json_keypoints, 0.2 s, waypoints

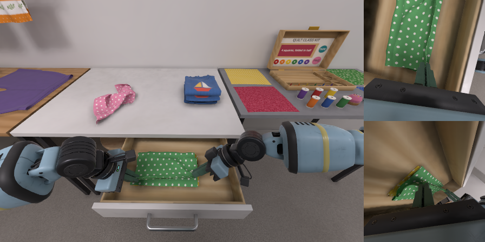R 473 -52 739, -1 68 -74, -87 35 34, 2. L 453 162 738, 19 -36 -91, -98 1 -21, 2. Base. Head 0 42. Camera 232 0 1201, 74 0 -67, 0 -100 0
{"right": {"points": [474.5, -132.8, 827.3, 483.2, -55.5, 735.2, 463.7, -47.6, 742.7]}, "left": {"points": [430.6, 204.9, 847.8, 442.7, 161.6, 736.0, 464.1, 161.4, 740.6]}, "base": [0.0, 0.0, 0.000], "head": [0.000, 0.733]}

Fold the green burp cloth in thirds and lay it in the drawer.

{"right": {"points": [477.6, -132.3, 834.6, 486.0, -55.4, 742.3, 467.3, -47.8, 749.4]}, "left": {"points": [433.8, 205.6, 855.9, 446.8, 162.6, 744.1, 466.4, 162.4, 748.3]}, "base": [0.2, -0.1, 0.000]}
